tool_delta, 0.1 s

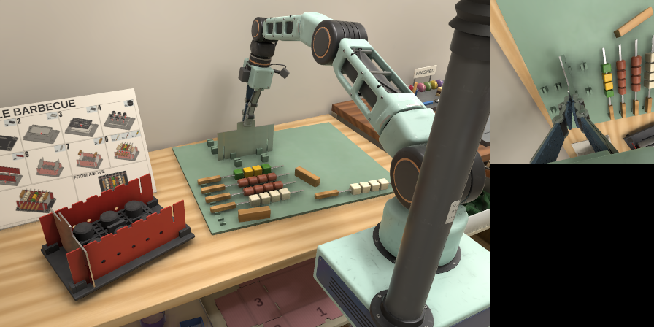R 14 597 1223, -18 98 -2, 35 4 -94, 3. Base. Camera 1575, 1 53 85, 100 -1 0

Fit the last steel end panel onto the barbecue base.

R499498495501500500497 B500500500
